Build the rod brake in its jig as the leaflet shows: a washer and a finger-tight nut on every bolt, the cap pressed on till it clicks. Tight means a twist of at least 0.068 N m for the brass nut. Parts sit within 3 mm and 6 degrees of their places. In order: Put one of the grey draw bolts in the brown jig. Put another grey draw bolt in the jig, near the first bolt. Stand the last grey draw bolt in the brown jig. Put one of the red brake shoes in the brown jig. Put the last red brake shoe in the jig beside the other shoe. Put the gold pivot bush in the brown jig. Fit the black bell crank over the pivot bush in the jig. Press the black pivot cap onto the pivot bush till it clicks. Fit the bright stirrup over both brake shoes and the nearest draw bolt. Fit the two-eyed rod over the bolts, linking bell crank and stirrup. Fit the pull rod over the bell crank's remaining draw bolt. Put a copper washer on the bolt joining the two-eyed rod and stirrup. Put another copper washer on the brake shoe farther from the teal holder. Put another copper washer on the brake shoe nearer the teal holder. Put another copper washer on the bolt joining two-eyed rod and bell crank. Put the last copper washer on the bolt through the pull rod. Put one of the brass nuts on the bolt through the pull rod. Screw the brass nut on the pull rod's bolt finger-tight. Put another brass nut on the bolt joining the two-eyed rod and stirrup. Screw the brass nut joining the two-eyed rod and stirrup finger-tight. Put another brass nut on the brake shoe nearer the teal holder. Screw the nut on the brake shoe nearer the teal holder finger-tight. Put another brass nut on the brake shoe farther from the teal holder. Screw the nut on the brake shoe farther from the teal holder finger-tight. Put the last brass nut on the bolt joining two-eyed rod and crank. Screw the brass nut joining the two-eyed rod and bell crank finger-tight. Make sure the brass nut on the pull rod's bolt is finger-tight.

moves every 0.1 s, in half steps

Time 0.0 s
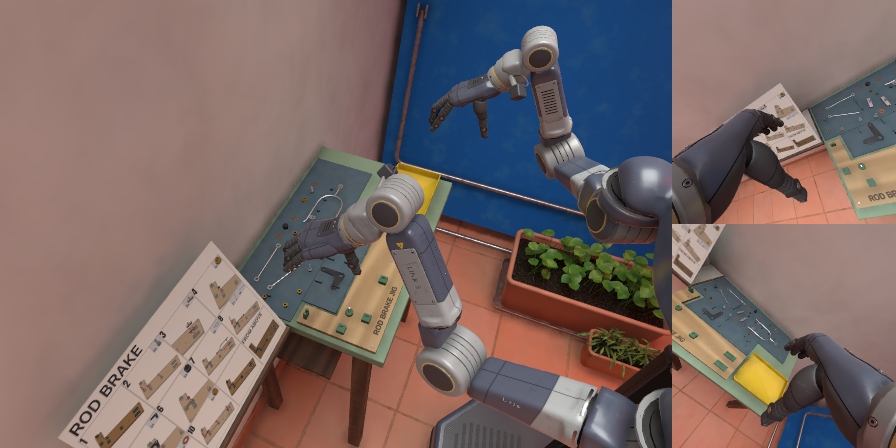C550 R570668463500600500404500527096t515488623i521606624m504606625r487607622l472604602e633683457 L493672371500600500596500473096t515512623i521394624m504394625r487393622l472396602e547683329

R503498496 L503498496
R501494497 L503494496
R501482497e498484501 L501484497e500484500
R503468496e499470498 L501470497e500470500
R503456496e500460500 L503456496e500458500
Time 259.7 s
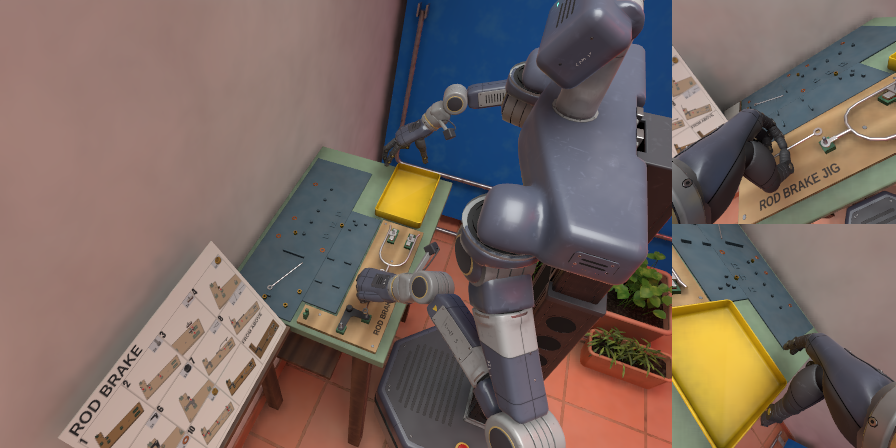C550 R551735511500600500400500497096t515488623i524606624m506607625r490540566l478539560e652665507 L520741398497597522590512458000t519462606i520447608m507455562r490457556l478458551e573693301

L507512501504496505500
L504510500
L502506499
L502506499
L502506499
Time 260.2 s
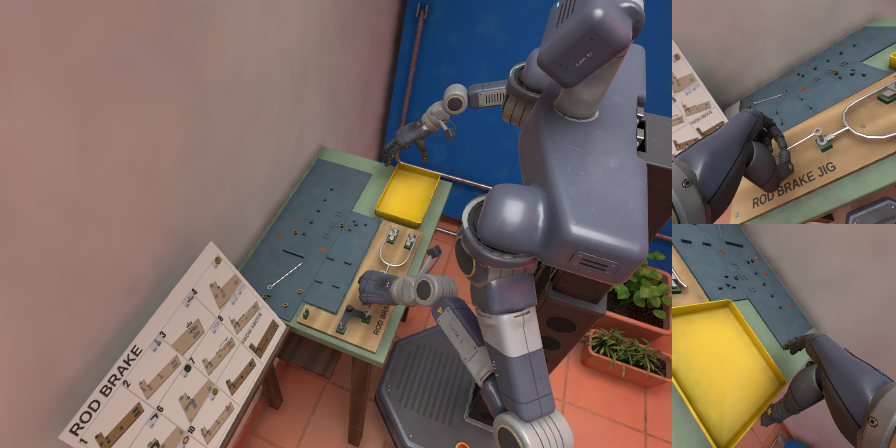C550 R551735511500600500400500497096t515488623i524606624m506607625r490540566l478539560e652665507 L521743399495597524591515460000t519461606i520447608m507455562r490457556l478458551e576693302

L500508500
L499510498
L501510497
L501510497
L501510497
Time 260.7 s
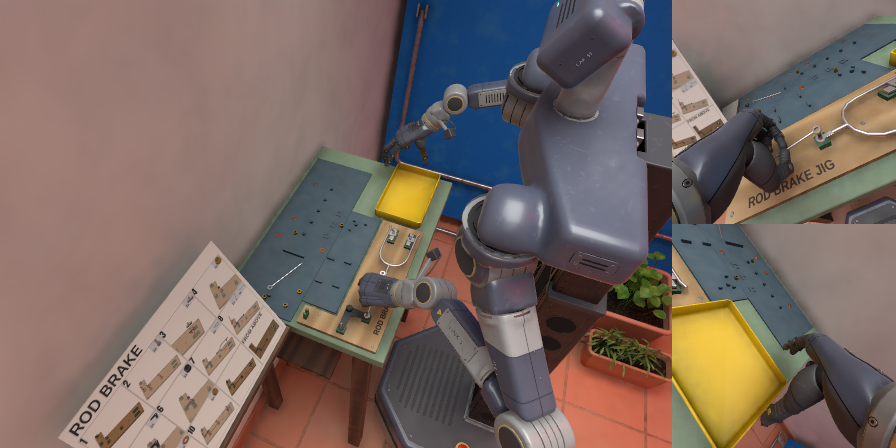C550 R551735511500600500400500497096t515488623i524606624m506607625r490540566l478539560e652665507 L521745399495597524591515460000t519461606i520447608m507455562r490457556l478458551e576693302

L501514497
hold
hold
hold
hold
L501512497
hold
hold
hold
Lt499493497
hold
hold
hold
hold
hold
hold
hold
hold
hold
hold
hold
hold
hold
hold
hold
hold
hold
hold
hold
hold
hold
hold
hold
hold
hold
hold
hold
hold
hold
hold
Lt498493497
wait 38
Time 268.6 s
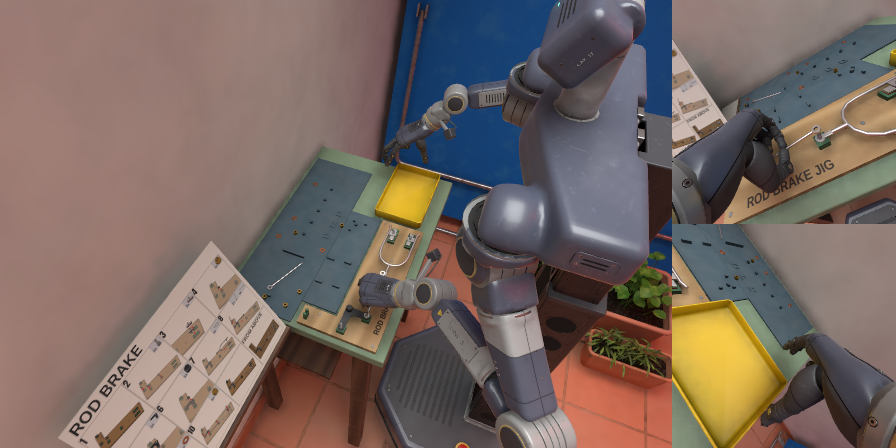C550 R551735511500600500400500497096t515488623i524606624m506607625r490540566l478539560e652665507 L521746399494597525591515460000t518461605i520447607m507455562r490457556l478458551e577693302

L501506497500500500500
L501500497e496496495
L501498497
L499498498503502501500
L501498497
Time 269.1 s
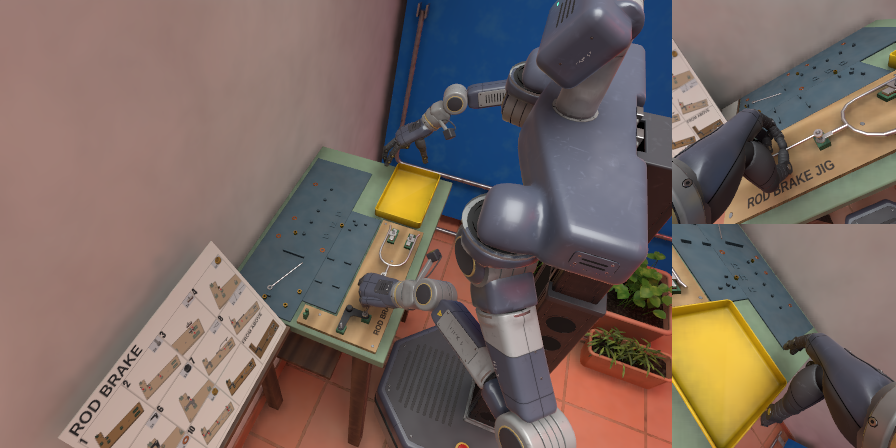C550 R551735511500600500400500497096t515488623i524606624m506607625r490540566l478539560e652665507 L521745399494596526590516460000t517461605i519447608m507455562r490457556l478458551e576692301

L503498497502504499500
hold
hold
hold
hold
